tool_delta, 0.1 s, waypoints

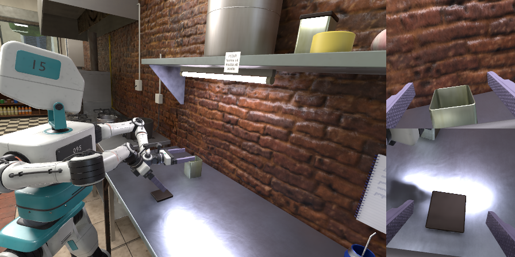R -147 551 914, 50 79 36, 59 0 -81, 128. L 1 488 1164, 89 0 46, 46 0 -89, 128. Camera 1522, 2 26 96, 100 -7 0

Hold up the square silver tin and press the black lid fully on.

R494498540500499501500 L464499528500500500500
